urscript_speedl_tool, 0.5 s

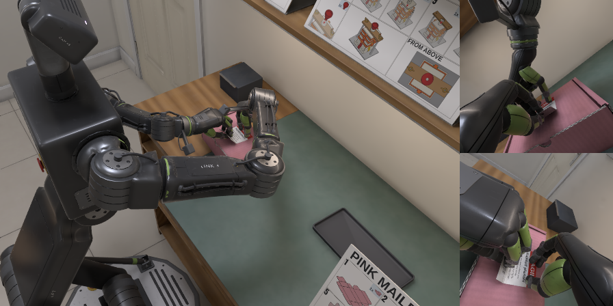R 39 1008 1082, 0 100 -1, -25 1 97, 20, tips 15 28 125, 24 63 125, 7 64 125, -10 40 66, -22 39 60. L -18 1001 1052, 48 83 28, -73 55 -40, 0, tips 15 -43 124, 22 -54 125, 4 -54 125, -12 -50 121, -28 -51 110. Base. Camera 1893, -1 72 70, 100 1 0

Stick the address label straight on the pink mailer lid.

speedl(in_tool([0.000, 0.000, 0.002, 0.00, 0.00, 0.00]), a=5) # right
rq_move(203) # right
set_thumb([0.000, 0.002, -0.001]) # right
set_index([0.001, 0.003, 0.000]) # right
set_middle([0.000, 0.000, 0.000]) # right
set_ring([0.000, 0.000, 0.000]) # right
set_little([0.000, 0.000, 0.000]) # right
speedl(in_tool([0.000, -0.007, 0.004, -0.41, -0.01, 0.00]), a=5) # left
rq_move(254) # left
set_thumb([0.001, 0.001, 0.002]) # left
set_index([0.000, 0.000, 0.000]) # left
set_middle([0.000, 0.000, 0.000]) # left
set_ring([0.000, 0.000, 0.000]) # left
set_little([0.000, 0.000, 0.000]) # left
set_base([0.000, 0.000, 0.000])
